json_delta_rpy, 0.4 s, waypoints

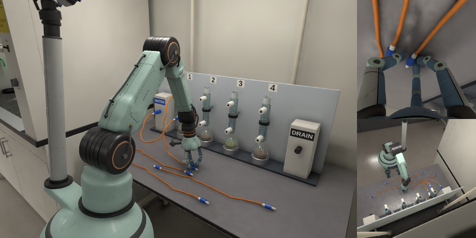R 439 28 21, 1 -14 -99, 100 2 1, 20, tips 0 -33 146, 8 5 147, -9 5 147. Base. Camera -368 -545 629, 72 59 -35, 63 -77 -1

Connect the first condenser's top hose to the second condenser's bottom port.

{"arm": {"position": {"x": 0.0, "y": 0.0, "z": -4.0}, "rotation": {"roll": 0.3, "pitch": 0.1, "yaw": 0.3}, "thumb": {"thumb_x": 0.0, "thumb_y": 0.3, "thumb_z": -0.1}, "index": {"index_x": -0.1, "index_y": 0.1, "index_z": 0.2}, "middle": {"middle_x": 0.1, "middle_y": -0.1, "middle_z": -0.1}}, "base": {"forward": 0.3, "left": 0.1, "turn_left": 0.0}}
